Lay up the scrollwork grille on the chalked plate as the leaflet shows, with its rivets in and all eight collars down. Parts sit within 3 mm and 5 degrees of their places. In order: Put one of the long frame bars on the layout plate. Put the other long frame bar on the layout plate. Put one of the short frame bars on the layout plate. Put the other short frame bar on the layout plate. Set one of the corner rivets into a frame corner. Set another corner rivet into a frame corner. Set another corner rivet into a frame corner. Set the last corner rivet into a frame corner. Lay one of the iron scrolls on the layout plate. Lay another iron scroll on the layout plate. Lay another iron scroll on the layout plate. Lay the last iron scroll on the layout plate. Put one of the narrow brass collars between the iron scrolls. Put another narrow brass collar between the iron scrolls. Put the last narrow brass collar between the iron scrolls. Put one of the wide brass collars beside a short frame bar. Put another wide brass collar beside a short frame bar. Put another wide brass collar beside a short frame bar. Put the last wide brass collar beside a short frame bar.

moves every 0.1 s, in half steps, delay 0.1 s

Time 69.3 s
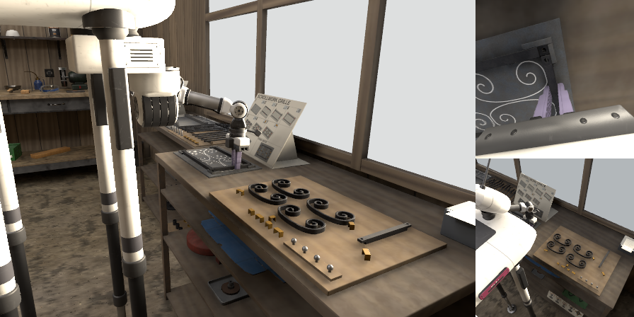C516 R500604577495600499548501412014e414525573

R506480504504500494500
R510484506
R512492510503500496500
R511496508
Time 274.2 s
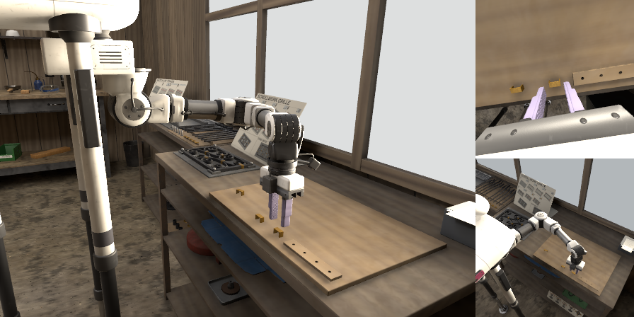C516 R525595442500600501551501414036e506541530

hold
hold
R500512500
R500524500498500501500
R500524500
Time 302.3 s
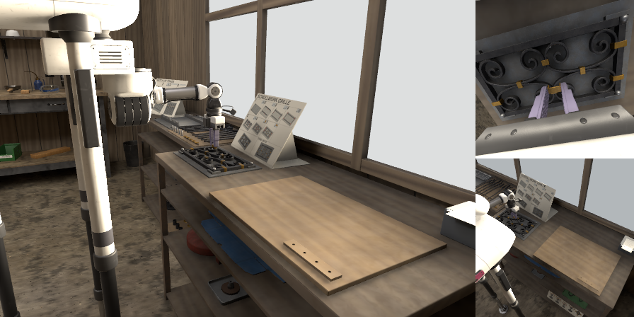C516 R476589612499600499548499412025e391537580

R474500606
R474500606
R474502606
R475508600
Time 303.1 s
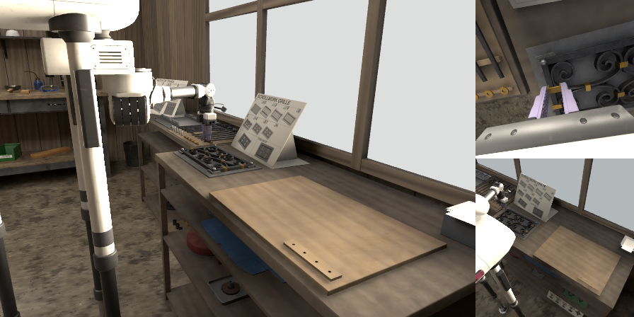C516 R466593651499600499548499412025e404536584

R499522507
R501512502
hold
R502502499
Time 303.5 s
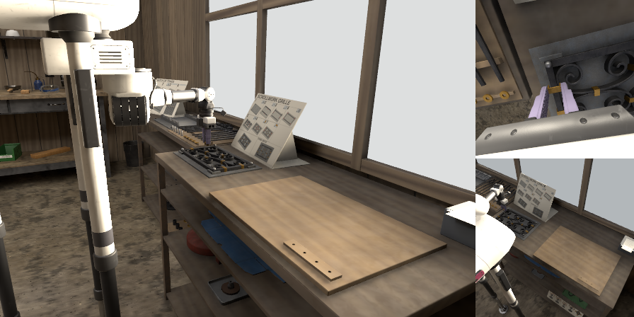C516 R466597653499600499548500412025e406538584

hold
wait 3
R500504500501498502500
R502508499
R502510499
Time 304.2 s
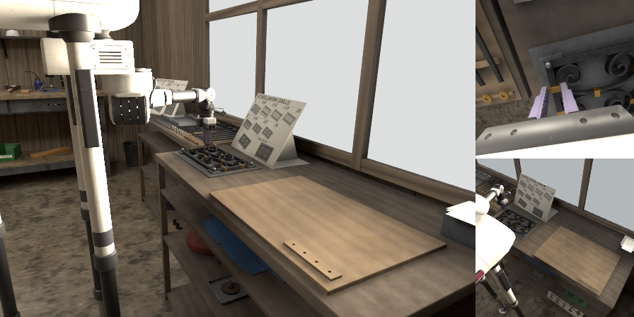C516 R466598652499600500549500413025e406538585

R500508500
R500508500
R500510500
R500512500
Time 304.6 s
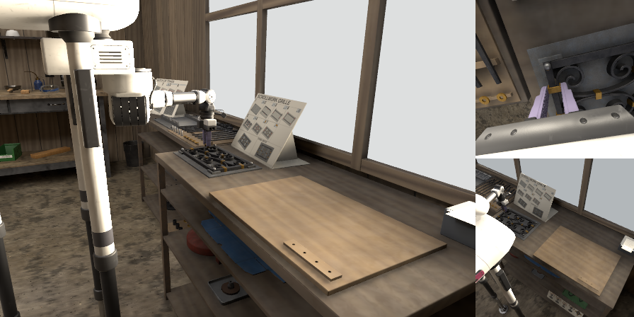C516 R466600652498600500549501413025e406539585

R500512500
hold
hold
hold
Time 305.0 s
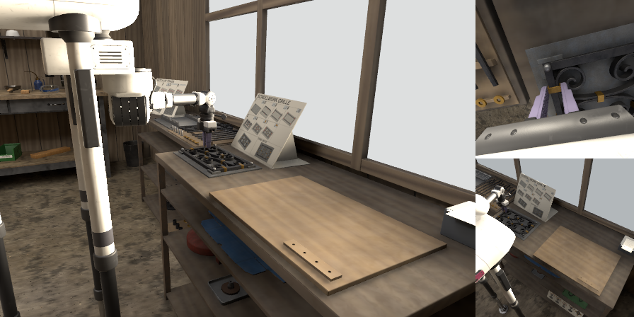C516 R466602652499600500549501413025e406540584

R500500500500500500510
R500500500500500500507
hold
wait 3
R502498499
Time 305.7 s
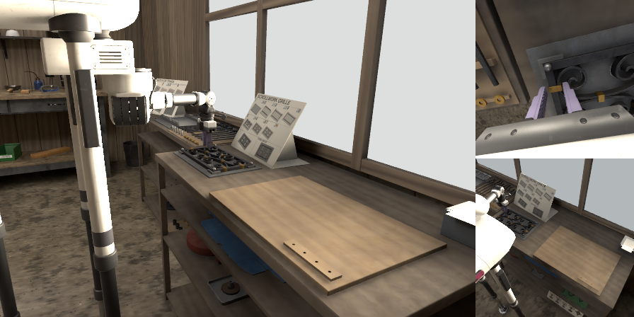C516 R466602653499600500549501413031e406540584

R502496499
R500494500
hold
hold
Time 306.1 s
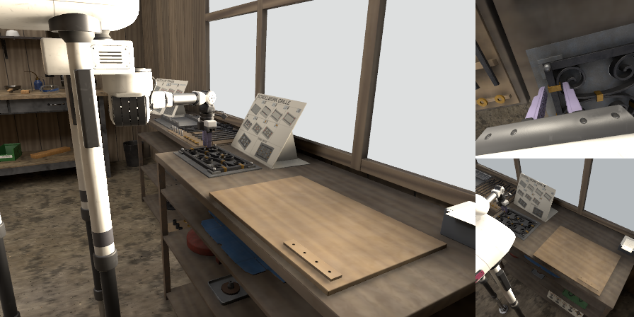C516 R466601652499600500549501413032e406540584

hold
R500496500
R500488500
R500480500
R500476500
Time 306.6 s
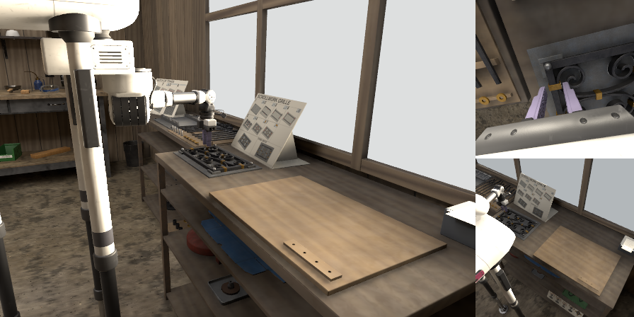C516 R466599652499600500549501413032e406539585

R500480500
R500486500
hold
R500498500
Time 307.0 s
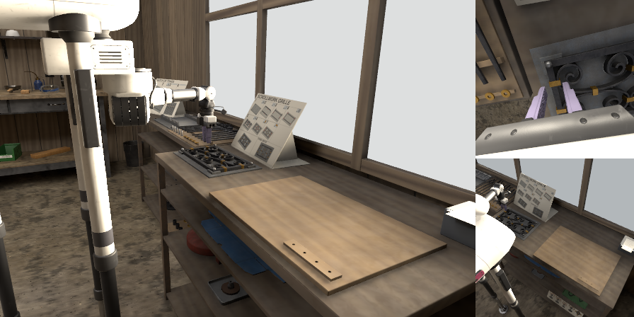C516 R466595652499600500549501413032e406537585

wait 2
R500490500500500500540
R500480500500500500540
R500462500500500500540
R502444499500500500540e500478500
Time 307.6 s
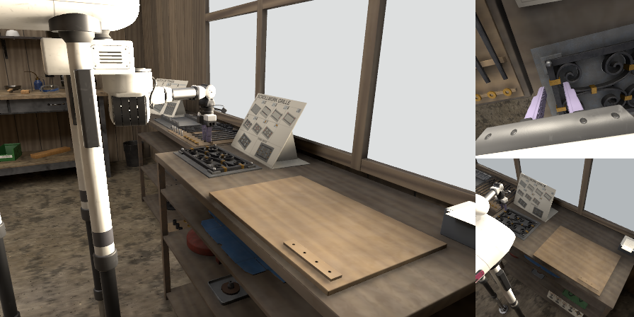C516 R466593652499600500549501413041e406536585

R503422496500500500540e503470501
R504408495500500500540
R506402490
R508404485
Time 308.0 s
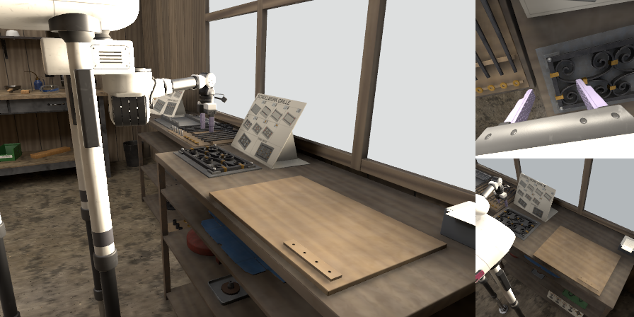C516 R467578652499600500549501413088e406529585

R512418476499500498500
R518438466
R525466453
R530486444
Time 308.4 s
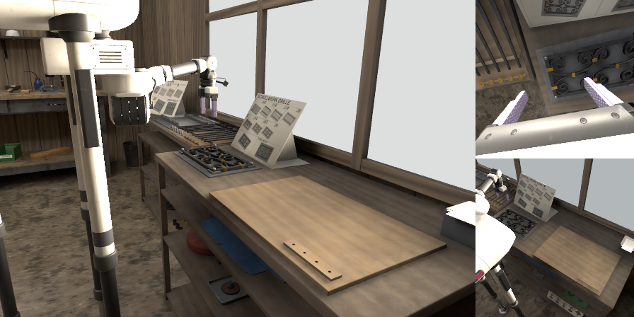C516 R469561647500600500548500413110e406521584

R529498447
R524500454
R514504470
R509506486
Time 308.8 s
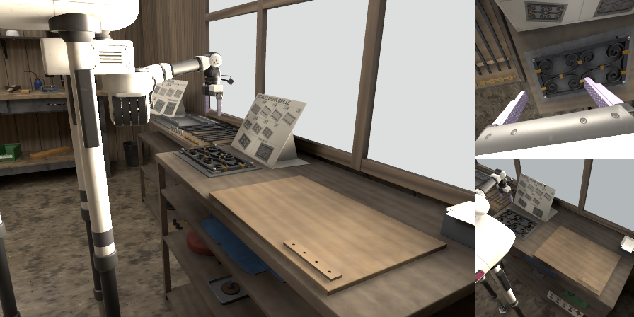C516 R475559636499600500548501413110e403520583

R503506496
R502504499
hold
R500502500
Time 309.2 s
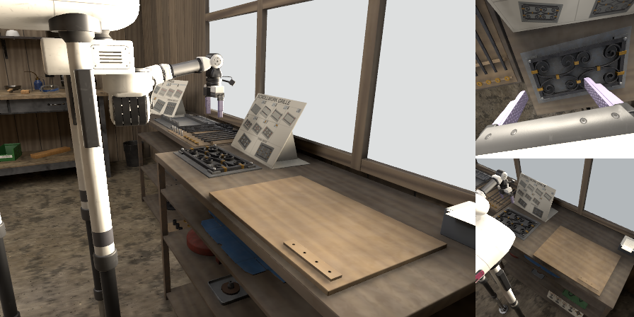C516 R476560634499600500549500413110e403520583

hold
hold
hold
hold
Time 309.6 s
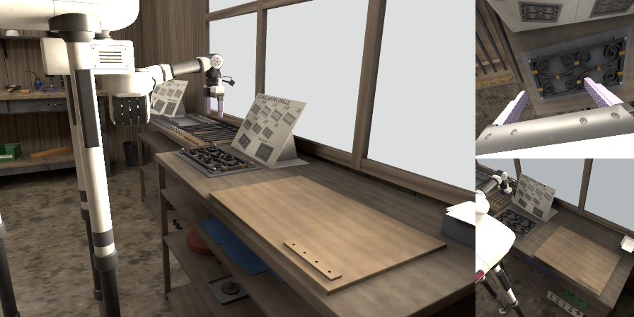C516 R476560634499600500548500413110e403521583

hold
hold
hold
hold
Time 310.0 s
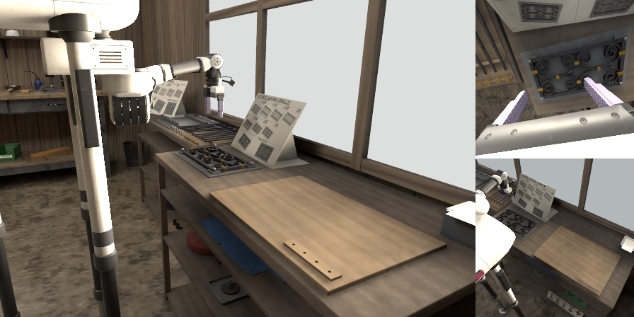C516 R476560634499600500548500413110e403521583

hold
hold
hold
hold
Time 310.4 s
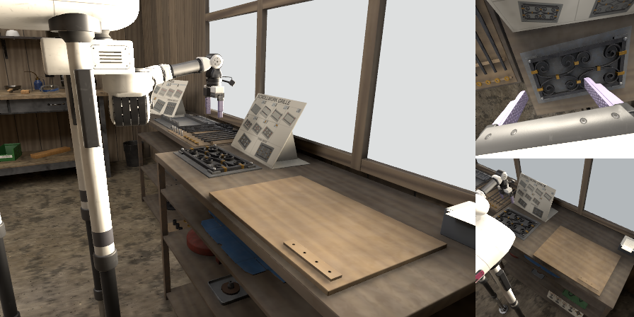C516 R476560634499600500548500413110e403521583

done
